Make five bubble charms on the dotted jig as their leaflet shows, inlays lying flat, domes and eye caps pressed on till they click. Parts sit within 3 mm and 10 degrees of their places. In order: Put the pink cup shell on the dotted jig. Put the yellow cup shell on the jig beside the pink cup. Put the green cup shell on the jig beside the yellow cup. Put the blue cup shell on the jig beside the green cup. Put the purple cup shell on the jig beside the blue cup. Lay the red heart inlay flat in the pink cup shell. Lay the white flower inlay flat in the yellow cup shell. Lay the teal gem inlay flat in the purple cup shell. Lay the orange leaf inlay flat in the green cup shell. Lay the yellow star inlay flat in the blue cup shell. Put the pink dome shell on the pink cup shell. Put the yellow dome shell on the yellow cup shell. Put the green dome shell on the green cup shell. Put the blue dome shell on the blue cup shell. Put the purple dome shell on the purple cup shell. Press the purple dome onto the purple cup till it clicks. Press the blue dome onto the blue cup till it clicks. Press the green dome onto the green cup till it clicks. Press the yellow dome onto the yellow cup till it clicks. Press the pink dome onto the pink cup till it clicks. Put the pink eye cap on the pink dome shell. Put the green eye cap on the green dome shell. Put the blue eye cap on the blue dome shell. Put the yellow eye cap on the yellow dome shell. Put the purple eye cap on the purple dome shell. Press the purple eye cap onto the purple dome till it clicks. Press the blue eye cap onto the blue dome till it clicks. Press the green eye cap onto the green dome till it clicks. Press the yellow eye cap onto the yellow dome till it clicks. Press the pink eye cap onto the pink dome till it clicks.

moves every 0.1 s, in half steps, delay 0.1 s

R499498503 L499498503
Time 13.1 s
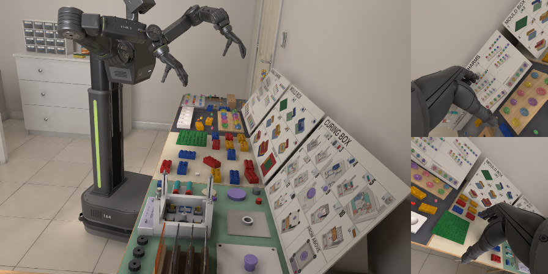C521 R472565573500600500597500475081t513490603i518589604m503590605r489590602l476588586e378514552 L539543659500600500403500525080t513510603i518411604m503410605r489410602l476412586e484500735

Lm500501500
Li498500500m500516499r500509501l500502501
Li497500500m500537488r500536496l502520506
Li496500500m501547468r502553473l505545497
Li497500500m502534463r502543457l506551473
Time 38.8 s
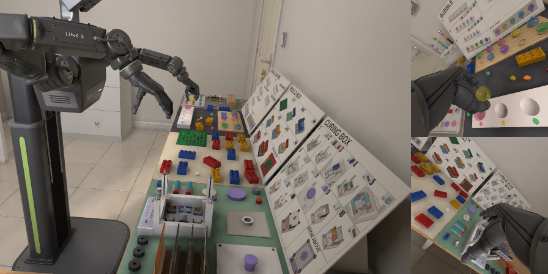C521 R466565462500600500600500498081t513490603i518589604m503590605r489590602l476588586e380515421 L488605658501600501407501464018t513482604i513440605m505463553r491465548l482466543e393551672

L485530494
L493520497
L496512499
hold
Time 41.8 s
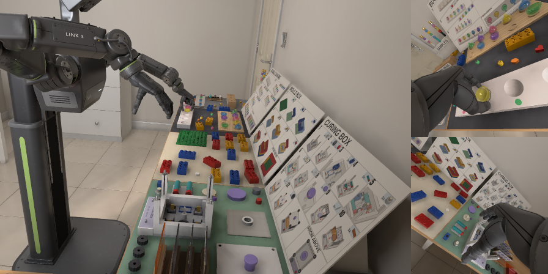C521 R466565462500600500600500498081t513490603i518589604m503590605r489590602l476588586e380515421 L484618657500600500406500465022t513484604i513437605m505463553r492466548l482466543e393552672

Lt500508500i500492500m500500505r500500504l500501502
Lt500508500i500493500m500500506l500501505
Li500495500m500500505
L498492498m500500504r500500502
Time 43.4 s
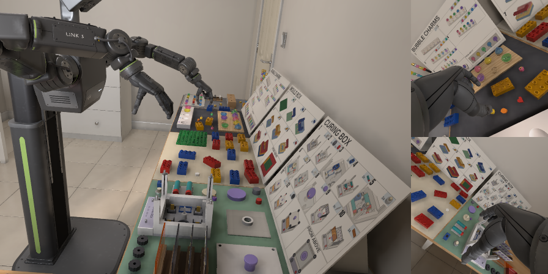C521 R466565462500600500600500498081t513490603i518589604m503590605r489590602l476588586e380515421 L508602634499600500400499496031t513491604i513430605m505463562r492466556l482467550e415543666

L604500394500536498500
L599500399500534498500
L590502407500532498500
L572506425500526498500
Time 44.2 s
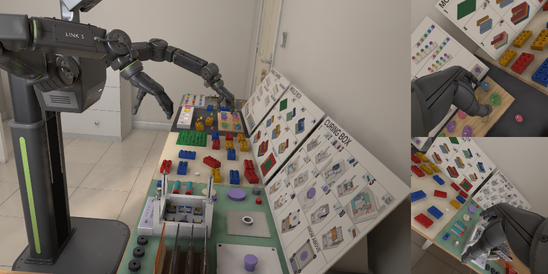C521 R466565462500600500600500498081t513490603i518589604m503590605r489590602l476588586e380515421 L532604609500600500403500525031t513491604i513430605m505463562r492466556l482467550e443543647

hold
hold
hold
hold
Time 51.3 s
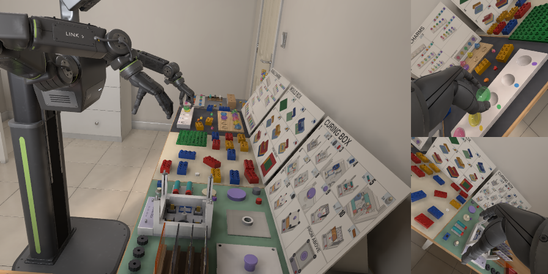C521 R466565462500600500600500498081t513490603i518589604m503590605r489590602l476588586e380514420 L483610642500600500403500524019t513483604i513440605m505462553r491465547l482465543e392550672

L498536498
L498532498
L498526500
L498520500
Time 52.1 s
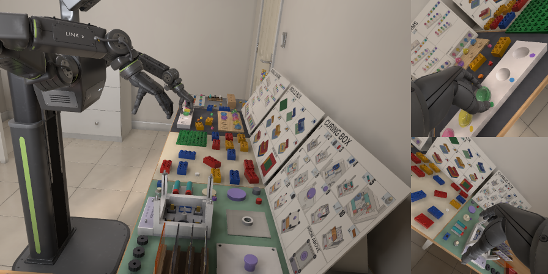C521 R466565462500600500600500498081t513490603i518589604m503590605r489590602l476588586e380514420 L483618642500600500403500524019t513483604i513440605m505462553r491465547l482465543e394551671

hold
hold
Lt500496499i500504499
Lt499500500i500501500
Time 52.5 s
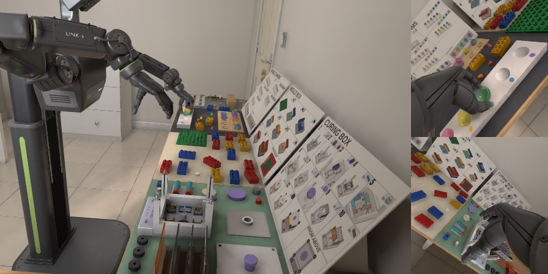C521 R466565462500600500600500498081t513490603i518589604m503590605r489590602l476588586e380514420 L483618642500600500403500524019t514483604i513440605m505462553r491464547l482465543e394551671

Lt499501500i500499500r500501500
Lt499502500i500498500
Lt500502500i500498500
Lt500503500i500497500
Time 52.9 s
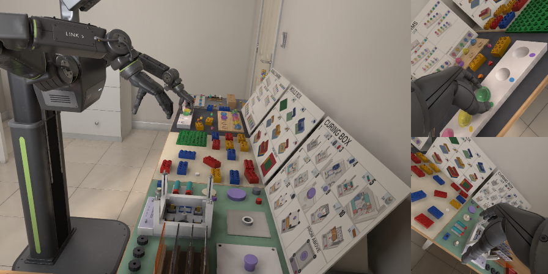C521 R466565462500600500600500498081t513490603i518589604m503590605r489590602l476588586e380514420 L483618642500600500403500524022t513485604i513438605m505462553r491465547l482465543e394551671

Lt500505500i500494500m500501503r500500503l500501502
Li500494500m500500505r500501503l500502505
Lm500500505r500501506l500501503
Lm500500505
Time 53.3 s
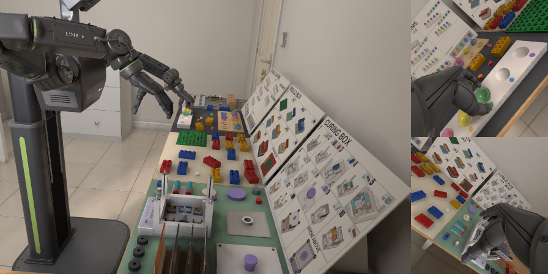C521 R466565462500600500600500498081t513490603i518589604m503590605r489590602l476588586e380514420 L483618642500600500403500524029t513489604i513433605m505463556r492465549l482466545e394551671

Lm500501504r500500502l501500501
Lm500501503r500500502
L498492500
L498480500m500500501r500500502l500500501
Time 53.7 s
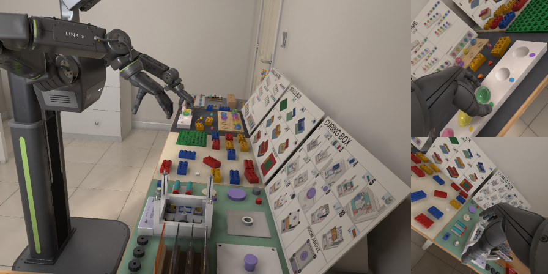C521 R466565462500600500600500498081t513490603i518589604m503590605r489590602l476588586e380514420 L483618642500600500403500524030t513490604i513431605m505463561r492466553l482467547e394551671

L502460500l500500501
L510436503500502500500l500500501
L531424508500504500500l500500501
L563424517500506500500l500500501
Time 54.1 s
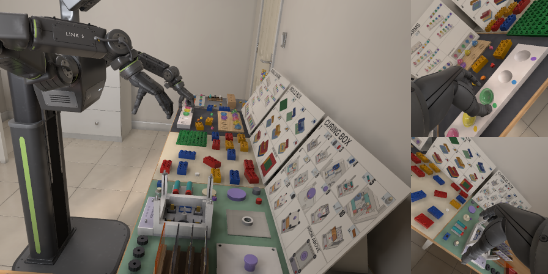C521 R466565462500600500600500498081t513490603i518589604m503590605r489590602l476588586e380514420 L484614642500600500403500525030t513490604i513431605m505463562r492466555l482467548e393550672

L594436525500506500500l500500501
L618454532500506500500l500500501e604470479
L628472534500506500500e617470469
L632484536500506498500e626474460
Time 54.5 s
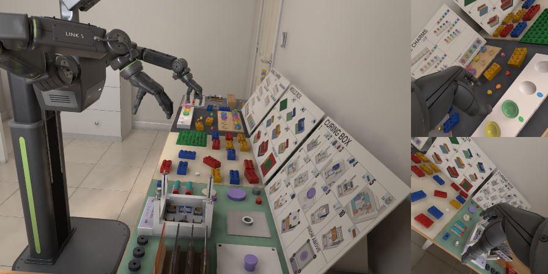C521 R466565462500600500600500498081t513490603i518589604m503590605r489590602l476588586e380514420 L495604645499600499404500528030t513490604i513431605m505463562r492466555l482467549e402548670

L633492538502506498500e628486450
L635494540502506498500e634498437
L628498536e633510427
L616502532502504498500e622516418
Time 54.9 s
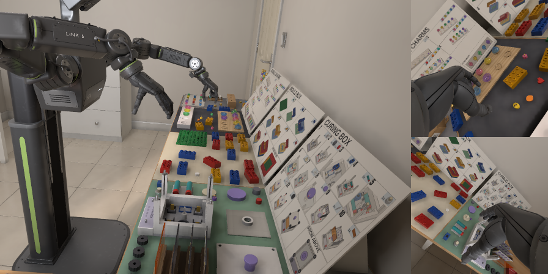C521 R466565462500600500600500498081t513490603i518589604m503590605r489590602l476588586e380514420 L518602652499600499405499532030t513490604i513431605m505463562r492466555l482467550e427545661

L590508524501504496500e599524427
L561516516
L534520509
L513522504
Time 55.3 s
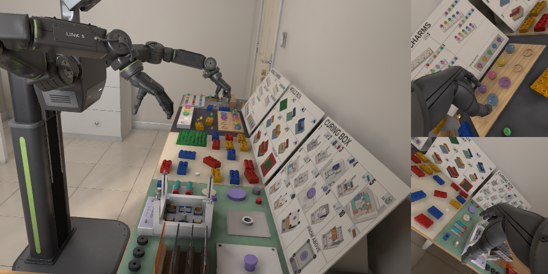C521 R467565462500600500600500498081t513490603i518589604m503590605r489590602l476588586e380514420 L531603655499600499406500534030t513490604i513431605m505463562r492466555l482467550e438547653

L502518502
L500510500
hold
hold
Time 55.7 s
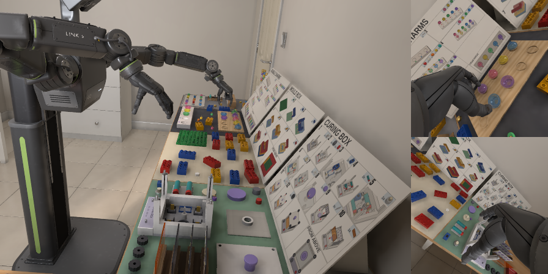C521 R466565462500600500600500498081t513490603i518589604m503590605r489590602l476588586e380515420 L533606656500600499406500534030t513490604i513431605m505463562r492466555l482467550e441550650

hold
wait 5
L496508503
L496518503
L496532503
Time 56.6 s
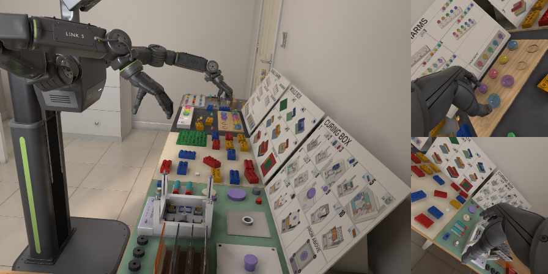C521 R466565462500600500600500498081t513490603i518589604m503590605r489590602l476588586e380515420 L533607656500600500406500534030t513490604i513431605m505463562r492466555l482467550e441550650

L498542500
L498548500502500502500
L498546500
L498540500
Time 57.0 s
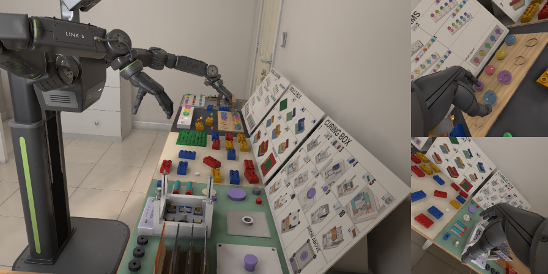C521 R466565462500600500600500498081t513490603i518589604m503590605r489590602l476588586e380515420 L533613656500600500406500533030t513490604i513431605m505463562r492466555l482467550e442553649

L498532498
L498524498
L498518500
hold
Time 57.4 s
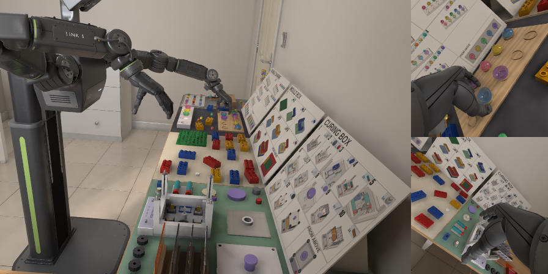C521 R466565462500600500600500498081t513490603i518589604m503590605r489590602l476588586e380515420 L533619656499600500406499534030t513490604i513431605m505463562r492466555l482467550e443557647

L498504500
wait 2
Lt500497500i500503500
Lt500494500i500505500
Li500505500
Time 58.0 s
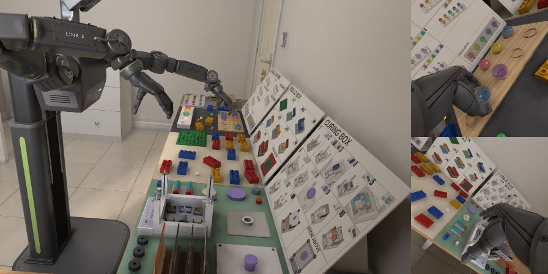C521 R466565462500600500600500498081t513490603i518589604m503590605r489590602l476588586e380515420 L533619656500600500406499533028t513489604i513433605m505463562r492466555l482467550e443557647

Lt500496500i500505500
Lt500496500i500505500
Li500505500
Lt500497500i500503500
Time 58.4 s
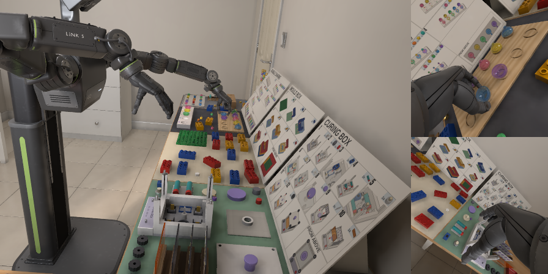C521 R466565462500600500600500498081t513490603i518589604m503590605r489590602l476588586e380515420 L533619656499600500406499533021t513484604i513438605m505463562r492466555l482467550e443557647

Li500504499
Lt500493499i501508498m500500498r500500498l501500498
Lt500492498i501509498m500500497
Lt500490498r500500497
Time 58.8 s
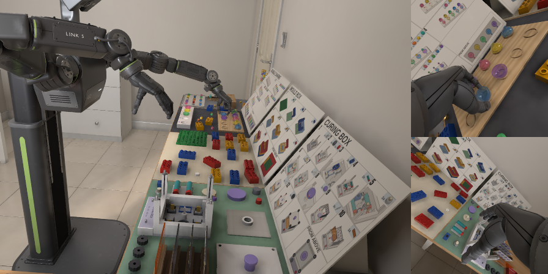C521 R466565462500600500600500498081t513490603i518589604m503590605r489590602l476588586e380515420 L533619656499600500406499533019t513483604i513440605m505463561r492466554l482467549e443557647

Lm500500497l501500498
Lt501491499r500500498
Lm500500497r500500498l500500498
hold
Lm500500497r500500498l500500498
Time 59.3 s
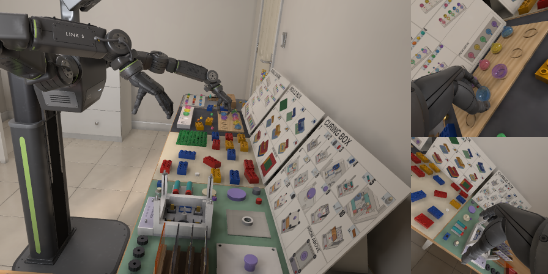C521 R466565462500600500600500498081t513490603i518589604m503590605r489590602l476588586e380515420 L533619656499600500406499533018t513483604i513440605m505463557r492466551l483467546e443557647

hold
L498496498m500500498r500500498l500499498
L498484498
L496466499
L487438494m500499499r500499499l500499499
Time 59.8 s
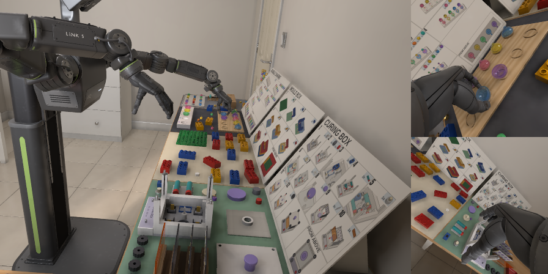C521 R466565462500600500600500498081t513490603i518589604m503590605r489590602l476588586e380515420 L533619656499600500406499533018t513483604i513440605m505463554r492466549l482466543e443557647

L472418486
Re502500500 L443414468e427432567
L412426450e402436576
L386448433498500500500r500499499e386446577
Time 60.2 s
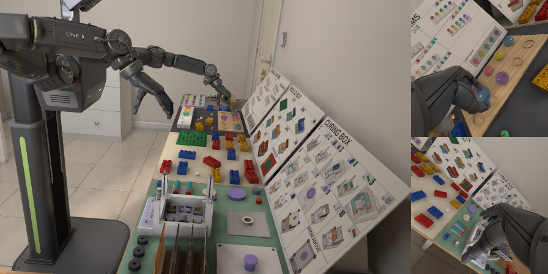C521 R466565462500600500600500498081t513490603i518589604m503590605r489590602l476588586e380515420 L531609654500600501406499533019t513483604i513440605m505462553r492466548l482465543e437550653

L370468423
L364482420
L363492418
L363500418
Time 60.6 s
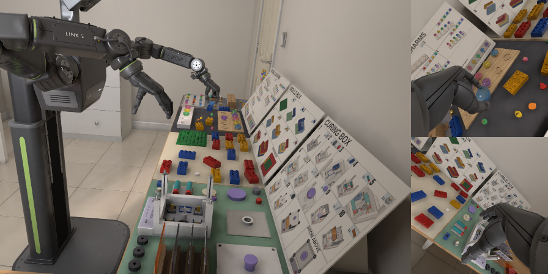C521 R466565462500600500600500498081t513490603i518589604m503590605r489590602l476588586e380514420 L513602644500600501406500533019t513483604i513440605m505462553r492465547l482465543e420543664

L365506418
L374514425
L390520435
L418530451
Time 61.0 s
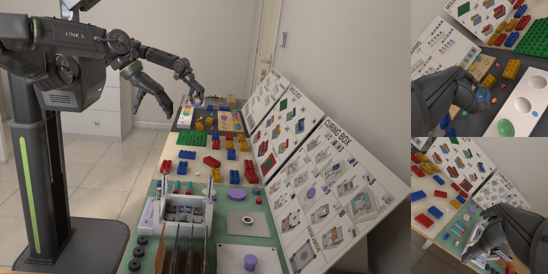C521 R466565462500600500600500498081t513490603i518589604m503590605r489590602l476588586e380514420 L493603632500600501406500533019t513483604i513440605m505462553r492465547l482465543e404547670

L447536469
L473534484
L487528494
L493518497
